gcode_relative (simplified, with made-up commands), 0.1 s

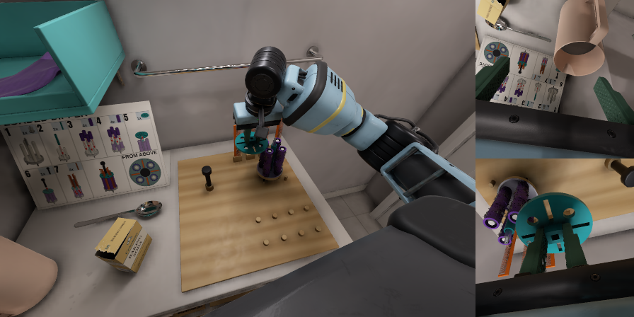R 540 -223 222, 25 -4 -97, 16 99 0, 21. L 355 348 360, 42 1 -91, 0 100 1, 110. Base. Camera 167 -30 560, 65 -26 -71, -37 -93 0

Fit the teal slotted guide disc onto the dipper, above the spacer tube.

T1 G91 G1 X0.0 Y0.0 Z0.0 A0.0 B0.0 C0.0 S17.6
